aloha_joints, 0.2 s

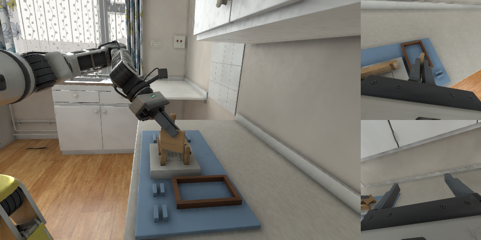R joints 1 52 64 121 -84 76 -9, 364 -437 376, 94 33 -7, 33 -94 -3, 110. L joints 116 62 -116 135 -131 52 74, 461 162 173, 72 -27 -63, -31 -95 6, 7. Torso joints 428. Base. Camera 505 -344 370, -5 95 -31, 100 7 5
[2.019, 1.088, -2.025, 2.356, -2.290, 0.908, 1.286, 0.06, 0.015, 0.903, 1.121, 2.117, -1.473, 1.320, -0.166, 1.00, 0.428, 0.000, 0.000, 0.000]

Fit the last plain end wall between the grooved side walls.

[2.014, 1.089, -2.013, 2.377, -2.330, 1.045, 1.430, 0.00, 0.014, 0.902, 1.121, 2.118, -1.473, 1.320, -0.166, 1.00, 0.428, 0.000, 0.000, 0.000]
